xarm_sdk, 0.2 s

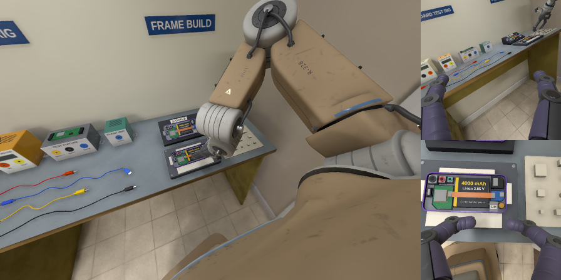R 378 -254 890, 52 -14 -85, -26 -97 0, 40, tips 0 -29 131, 0 28 131. L 171 484 980, 72 -70 -7, -69 -68 -25, 126, tips 0 75 146, 0 -74 147. Base. Head -37 45. Camera 86 -47 1332, 56 -42 -71, -60 -80 0
right.set_servo_cartesian([377.7, -254.3, 890.0, -179.7, -32.3, -15.2])
right.set_gripper_position(270)
right.move_thumb(0.0, -28.8, 130.5)
right.move_index(0.0, 27.9, 130.8)
left.set_servo_cartesian([170.6, 483.7, 979.6, -105.4, -74.7, -119.3])
left.set_gripper_position(850)
left.move_thumb(0.0, 74.6, 146.0)
left.move_index(0.0, -74.1, 146.5)
base.move(0.0, 0.0, 0.0)
head.move(-37.1, 45.5)

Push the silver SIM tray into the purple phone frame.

finish()
